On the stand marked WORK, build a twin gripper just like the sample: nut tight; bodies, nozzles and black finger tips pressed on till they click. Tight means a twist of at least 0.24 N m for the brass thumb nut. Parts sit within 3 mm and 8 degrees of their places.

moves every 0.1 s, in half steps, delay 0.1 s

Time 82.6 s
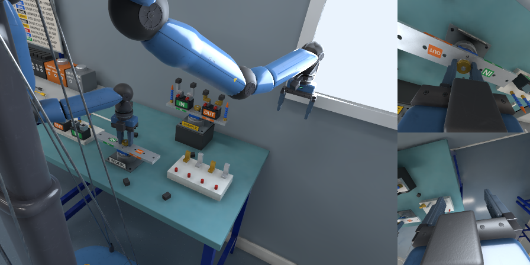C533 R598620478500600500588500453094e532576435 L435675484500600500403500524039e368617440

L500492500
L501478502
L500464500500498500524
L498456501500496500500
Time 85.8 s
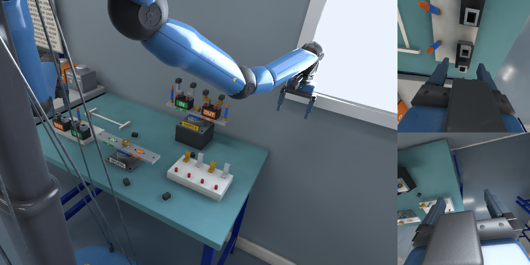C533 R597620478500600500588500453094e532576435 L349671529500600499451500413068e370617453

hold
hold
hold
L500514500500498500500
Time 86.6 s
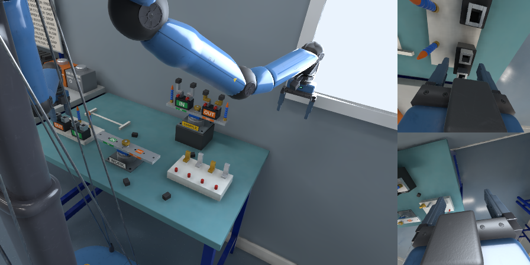C533 R598620478500600500588500453094e532576435 L349680529500600499453500412068e371617453

L500534500
L500516500
L500504500503500501500
hold
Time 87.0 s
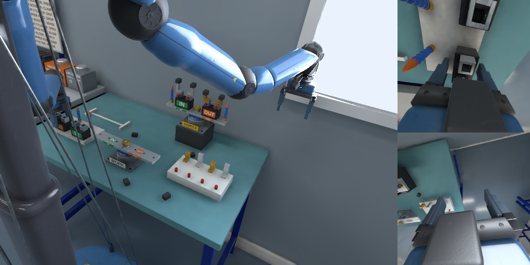C533 R598620478500600500588500453094e532576435 L349687530500600500453500412068e370617453

L499498498500500500460
L499498498500500500460
L500500500500500500460
L500500500
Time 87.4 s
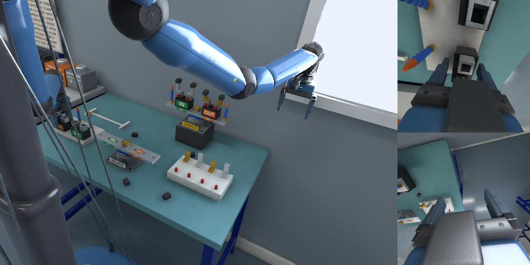C533 R598620478500600500588500453094e532576435 L349687529500600500453500412068e371617453

hold
L500500500500500500460
L500500500500500500490
L500500500500500500490
L500500500500500500490
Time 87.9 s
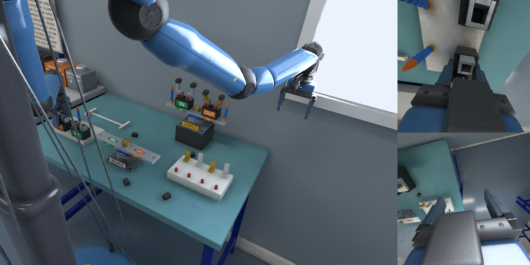C533 R598620478500600500588500453094e532576435 L349687529500600500453500412046e370617453

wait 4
L500486500
L500468500
L503446501
L508430497
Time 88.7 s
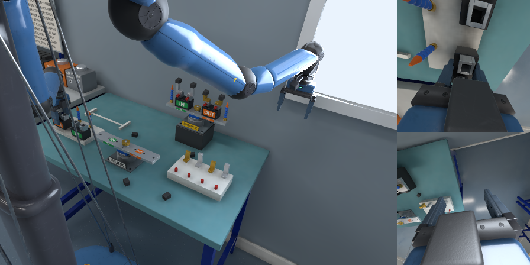C533 R598620478500600500588500453094e532576435 L349682529500600500453500412046e371617453

L527426494
L542434491498500501500
L540454492
L533470495500498500500
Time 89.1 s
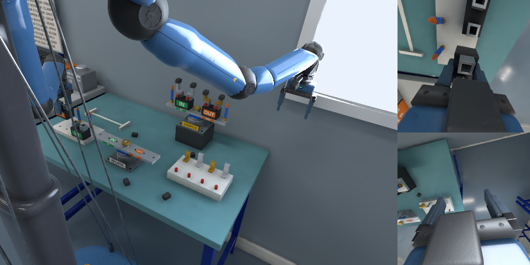C533 R598620478500600500588500453094e532576435 L356668528499600500453500412046e372617450

L539474493
L555470489500500500500
L582472486
L603476484
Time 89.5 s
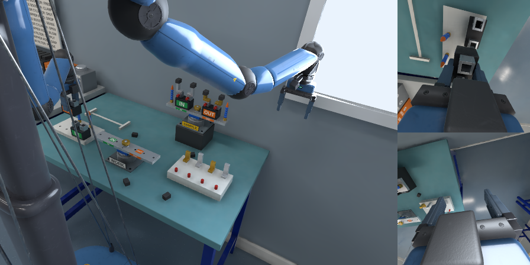C533 R597620478500600500588500453094e532576435 L367662526499600500454500411046e373617448

L603484484
L590492487
L568498490
L549500494
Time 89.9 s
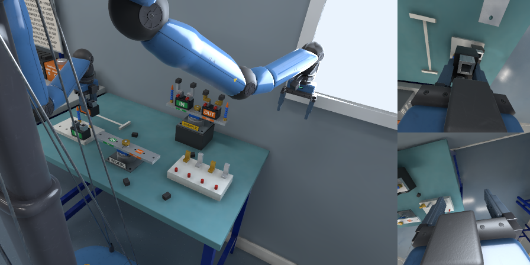C533 R598620478500600500588500453094e532576435 L388659523498600500454499411046e374618446

L555500492
L571500491
L584504489
L588508487501502497500
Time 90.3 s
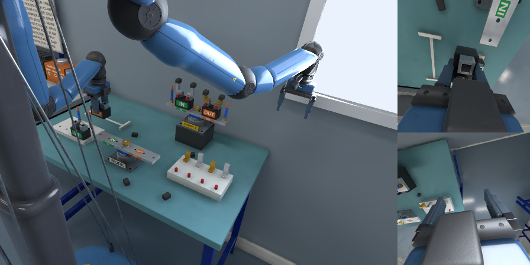C533 R597620478500600500588500453094e532576435 L402660522499600500454499411046e375617448

L565512490
L537512494
L513506498
hold
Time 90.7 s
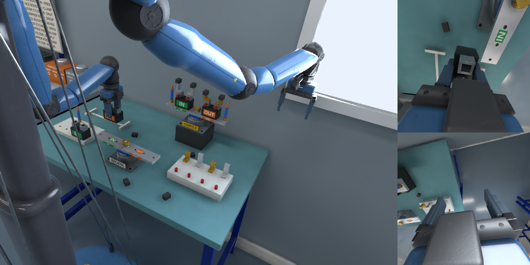C533 R598620478500600500588500453094e532576435 L414663520500600500453500412046e377617450

hold
hold
L502496499
B494497500
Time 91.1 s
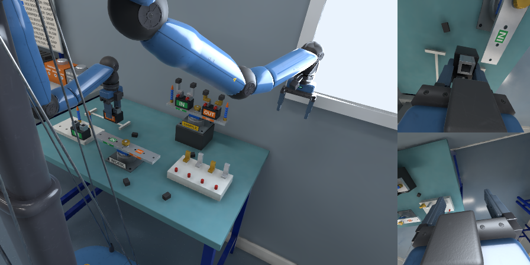C533 R597620478500600500588500453094e532576435 L414663520500600500453500412046e377617450

B483492500
L499496496 B471486500
B463482499
B457480499
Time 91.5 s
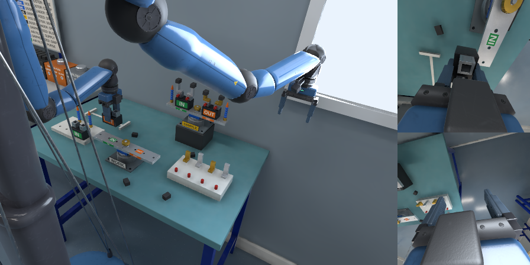C533 R597621470500600499588500453094e532576427 L414664512500600499453499412046e377617443

B455479499
B456480499
B462482499
B471486500
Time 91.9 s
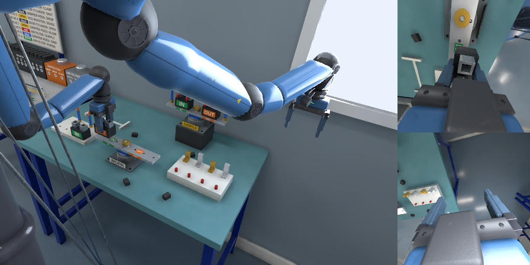C533 R596620445500600501588500453094e531576405 L413663487500600501453501412046e376617421

B481491500
hold
hold
hold
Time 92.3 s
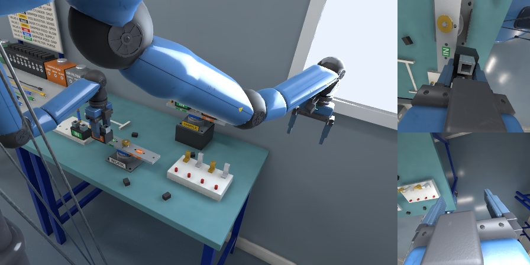C533 R596620437500600501588500453094e530576395 L413663480500600501453501412046e375617411

hold
hold
hold
hold
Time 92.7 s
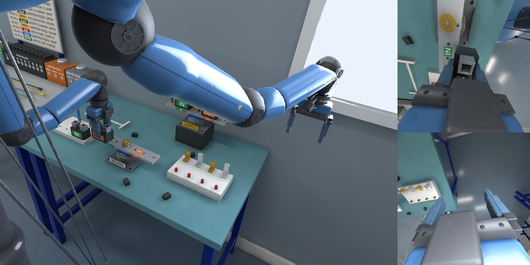C533 R596620439500600500588500453094e530576396 L413663482500600500453500412046e375617412

hold
hold
hold
L503486501
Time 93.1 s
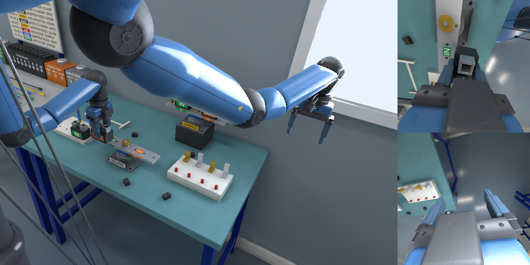C533 R596620438500600500588500453094e530576395 L413663481500600500453500412046e375617411

L509472496
L529466493
L548470492
L548484492
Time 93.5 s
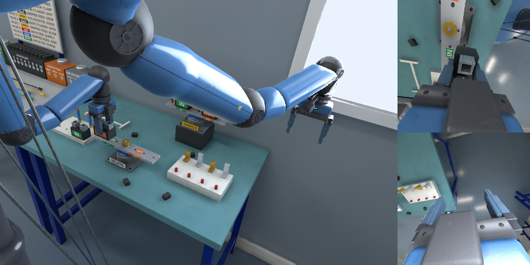C533 R596620439500600500588500453094e530576395 L417658480500600501453500412046e376617413

L542496494
L552502494
L565504492
L573504490
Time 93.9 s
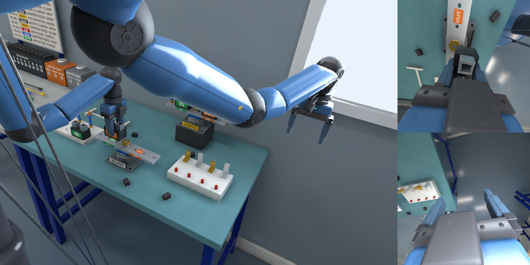C533 R596620439500600500588500453094e530576395 L429658479500600500453500412046e380616416

L570504489
L555502489
L543504493
L543516493
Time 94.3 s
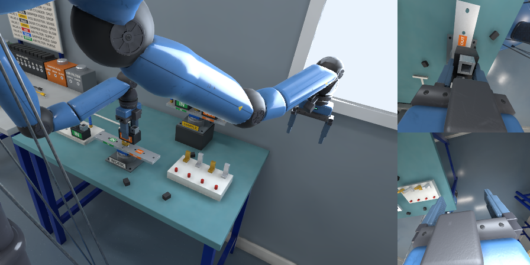C533 R596620439500600500588500453094e530576395 L442659477500600500453500412046e387615421

L546528493
L533530495
L516526499
L504516499
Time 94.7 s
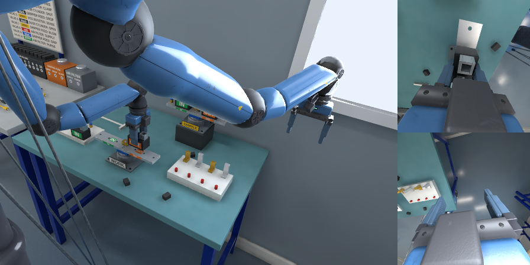C533 R596620439500600500588500453094e530576395 L451666476500600500453500412046e391614423

L499504498
hold
L497498499
hold
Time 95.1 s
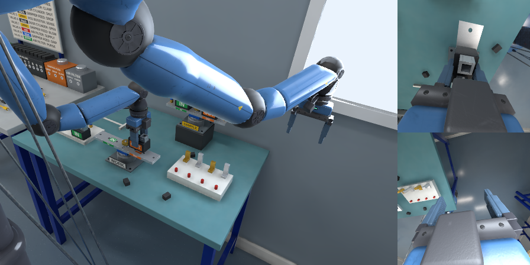C533 R596620439500600500588500453094e530576395 L451667476500600500453500412046e391614423

L500498500
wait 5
L499496498
hold
hold
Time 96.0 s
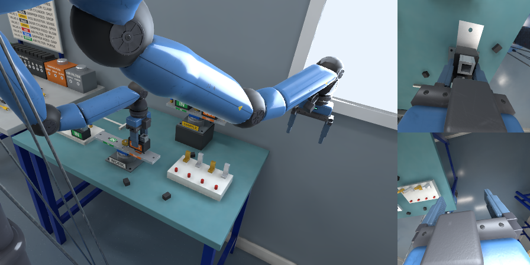C533 R596620439500600500588500453094e530576395 L451667476500600500453500412046e391614423

L501498494500498500500
L502500492
L501504494
L499506498
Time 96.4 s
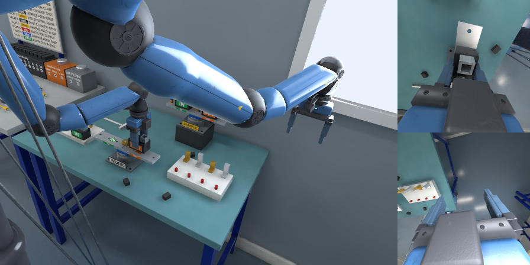C533 R596620439500600500588500453094e530576395 L451668475500600500453500412046e391614422

L499508498
L500514500
L500520500
L499524498
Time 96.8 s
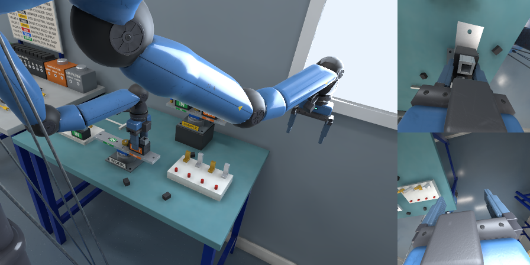C533 R596620439500600500588500453094e530576395 L451671475500600500453500412046e391614422

L501522497
L499528498
L499530498498500501500
L501526497
